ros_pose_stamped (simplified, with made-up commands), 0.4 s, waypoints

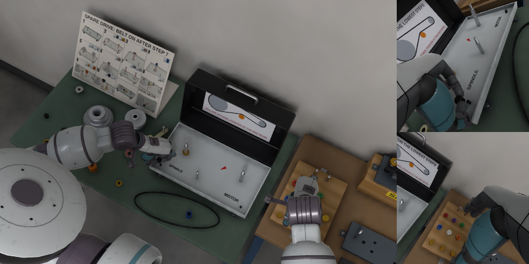R 520 -474 1116, -1 0 -100, 100 0 -1, 119, tips 21 -14 152, 30 130 154, 6 130 155. L 540 38 855, 0 0 -100, -72 69 0, 3, tips 24 -41 133, 27 -73 135, 9 -55 79. Base. Camera -144 -411 2537, 45 20 -87, 48 -88 5
right_pose: {position: {x: 0.5205, y: -0.4739, z: 1.1158}, orientation: {x: -0.709, y: -0.706, z: 0.004, w: 0.000}}
right_gripper: {position: 0.1190}
right_thumb: {thumb_x: 0.0213, thumb_y: -0.0136, thumb_z: 0.1519}
right_index: {index_x: 0.0299, index_y: 0.1296, index_z: 0.1536}
right_middle: {middle_x: 0.0058, middle_y: 0.1303, middle_z: 0.1545}
left_pose: {position: {x: 0.5397, y: 0.0377, z: 0.8549}, orientation: {x: 0.392, y: -0.920, z: 0.000, w: 0.000}}
left_gripper: {position: 0.0032}
left_thumb: {thumb_x: 0.0241, thumb_y: -0.0408, thumb_z: 0.1331}
left_index: {index_x: 0.0268, index_y: -0.0734, index_z: 0.1352}
left_middle: {middle_x: 0.0086, middle_y: -0.0555, middle_z: 0.0791}
base: {forward: 0.0000, left: 0.0000, turn_left: 0.000}

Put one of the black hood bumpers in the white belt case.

right_pose: {position: {x: 0.5204, y: -0.4736, z: 1.1157}, orientation: {x: -0.708, y: -0.706, z: 0.003, w: 0.000}}
right_thumb: {thumb_x: 0.0212, thumb_y: -0.0135, thumb_z: 0.1519}
left_pose: {position: {x: 0.5384, y: 0.0298, z: 0.8519}, orientation: {x: 0.382, y: -0.924, z: -0.001, w: 0.000}}
left_gripper: {position: 0.0001}
left_thumb: {thumb_x: 0.0252, thumb_y: -0.0441, thumb_z: 0.1323}
left_index: {index_x: 0.0277, index_y: -0.0686, index_z: 0.1334}
left_middle: {middle_x: 0.0086, middle_y: -0.0555, middle_z: 0.0781}
base: {forward: -0.0001, left: -0.0001, turn_left: 0.000}
